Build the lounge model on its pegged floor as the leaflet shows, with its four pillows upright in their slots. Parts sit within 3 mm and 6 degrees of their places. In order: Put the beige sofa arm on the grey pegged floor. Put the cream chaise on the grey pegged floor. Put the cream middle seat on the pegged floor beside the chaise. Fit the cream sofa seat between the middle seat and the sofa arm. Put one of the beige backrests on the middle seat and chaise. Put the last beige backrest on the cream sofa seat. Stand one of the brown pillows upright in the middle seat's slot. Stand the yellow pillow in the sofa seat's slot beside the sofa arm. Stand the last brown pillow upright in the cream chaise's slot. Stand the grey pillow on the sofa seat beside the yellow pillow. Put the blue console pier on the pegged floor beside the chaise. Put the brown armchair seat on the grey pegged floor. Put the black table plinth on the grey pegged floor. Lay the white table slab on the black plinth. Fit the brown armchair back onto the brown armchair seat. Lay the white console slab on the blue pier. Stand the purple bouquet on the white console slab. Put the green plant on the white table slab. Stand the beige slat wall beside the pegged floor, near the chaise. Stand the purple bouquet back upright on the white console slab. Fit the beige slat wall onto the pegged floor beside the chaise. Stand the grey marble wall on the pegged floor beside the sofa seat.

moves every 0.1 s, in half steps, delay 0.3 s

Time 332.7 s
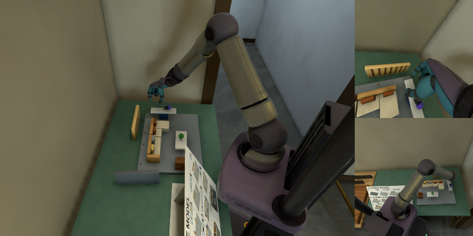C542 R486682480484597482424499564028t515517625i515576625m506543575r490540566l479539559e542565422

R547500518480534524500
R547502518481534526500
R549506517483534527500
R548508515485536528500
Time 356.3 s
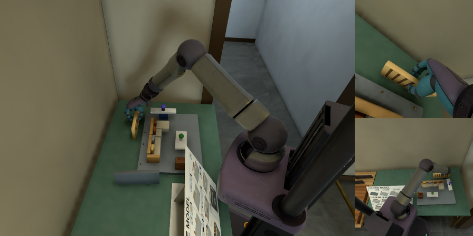C542 R459703469500600500400500501026t515527624i524568625m506568625r490540566l479539559e521587423

Ri500495500m500496500
Rt500503500i500495500m500496500
Rt500503500i500495500m500496500
Ri500495500m500496500
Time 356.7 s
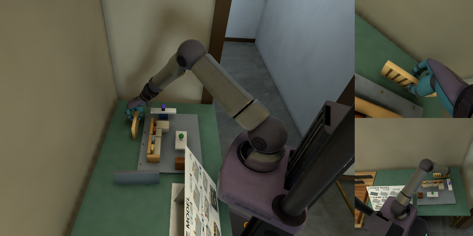C542 R459703469499600500400499501020t515530624i524564625m506565625r490540567l479539559e521587423

Rt500499500i500499500m500495500
Rm500495500
Rt501511497i499494498m500497498r500500498
Rt503524492i498489496m500493496r500500497l500500498
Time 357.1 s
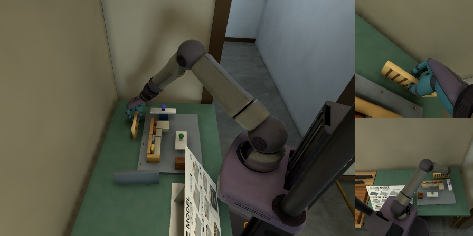C542 R459703469499600500400499501014t515531624i524560626m506561625r490540567l479539559e521587423

Rt504531488i497486495m499489494r500500497
Rt503528488i497486494m499488494r500500497l501500497
Ri498484494m499487494r500500497
Ri498484494r500500497l501500498
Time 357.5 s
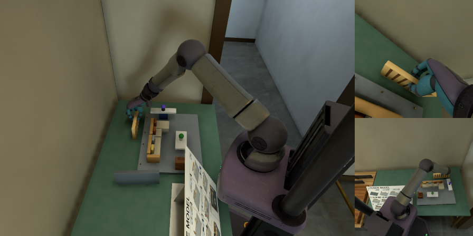C542 R459703469499600500400499501011t515533624i524559625m506559625r490540564l479539558e521587423

Rr500500497l500500498
hold
R502496499t503526489r500501497l500500498
R502484499
R502468499r500501498l500501498
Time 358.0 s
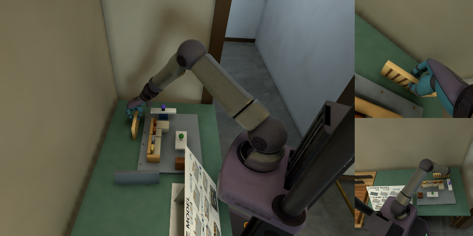C542 R459703469499600500400499501010t515534624i523559626m506559625r490540560l479539555e521587423

R507448500e501468477
R514436500
R538438502t503525490i498485494m500488494r499501499l500501499
R560452504502500499500
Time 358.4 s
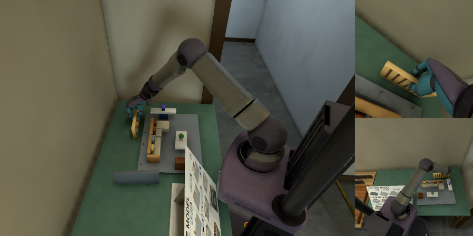C542 R459700469499600500400499501010t515534624i523559626m506559625r490541558l479540552e521586422

R568484505
R557510504499500498500t503524490i497486494r500502499l500501499
R537524503i497487495
R520526500t503524491m498489495
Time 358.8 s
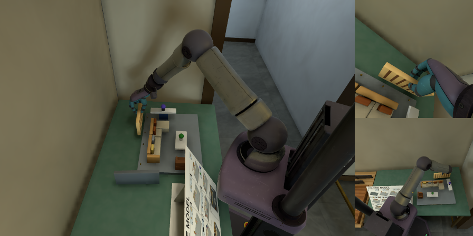C542 R466690470500600501400500501010t515534624i524558625m507559625r490541557l478541551e525577419

R509516499
hold
hold
hold
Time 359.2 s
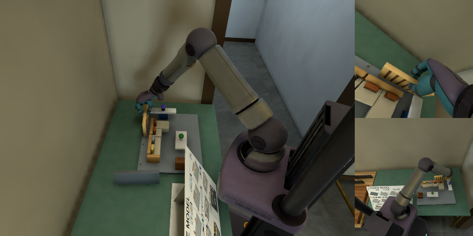C542 R472695470500600500400500501010t515534624i524559625m506559625r490543556l478542551e528577422

R499500498502502499500
R497502495503504500500
R497504495503506500500
R497508495
R499512496
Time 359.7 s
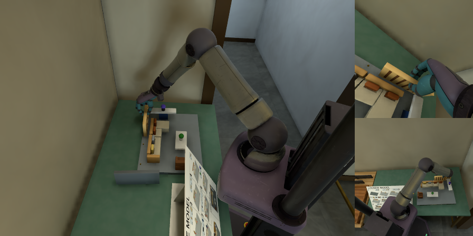C542 R472695470500600501400500502011t514533624i524558625m505559625r490543556l478542551e528577422

R500496497
Rt506524490m500488494
hold
hold
